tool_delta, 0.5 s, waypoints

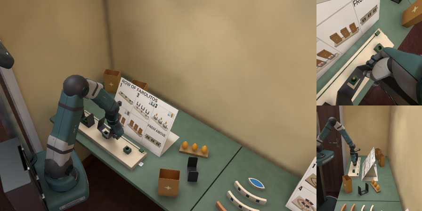R -226 1342 1130, -47 80 38, 62 60 -51, 3, tips 15 38 124, 23 56 125, 6 56 124. Base. Camera 1451, 2 70 71, 100 -2 0

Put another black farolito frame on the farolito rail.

R500507503500500500498t501503499i501500500m500499500 B500500500
